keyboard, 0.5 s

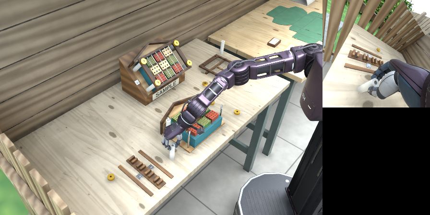R 42 996 852, 0 100 0, -96 0 -27, 17, tips 13 23 105, 20 52 105, 6 52 105, -8 34 55, -18 33 49. Base. Camera 1076, 0 67 74, 100 0 0

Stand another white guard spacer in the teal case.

> r16 x17 thumb 1 10 -3 index -1 -3 -1 middle -1 -4 -2 ring 0 0 -3 little 1 0 -1
